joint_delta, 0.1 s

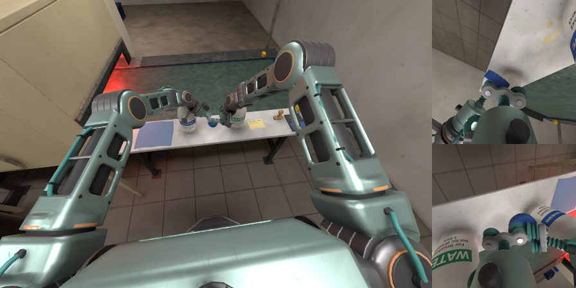R joints 114 -1 10 80 -11 -20 5, 654 -98 126, 20 34 -92, -10 94 33, 0. L joints 100 -8 14 50 -33 -38 -45, 669 -53 145, -1 -62 -78, 97 17 -15, 40. Torso joints 697. Camera 120 -10 726, 55 -7 -83, -13 -99 0

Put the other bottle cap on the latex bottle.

R504495496502506499501500 L500502498500499499496500
